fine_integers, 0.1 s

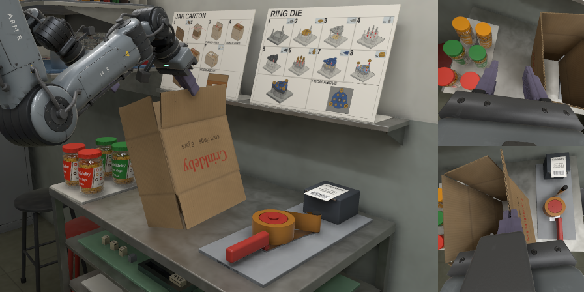R 565 -104 383, 66 12 -75, 18 -98 0, 3. L 476 173 370, 72 3 -69, 10 -99 6, 47. Base. Camera -104 -958 525, 64 72 -26, 75 -66 1
56523,-10353,38343,-28620,-2605,-10924,266,47618,17312,37028,28727,1731,12256,4742,0,0,0

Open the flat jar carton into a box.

56094,-11786,37034,-28204,-700,-10799,14,49684,14637,38925,28978,1125,12391,4742,-8,1,1
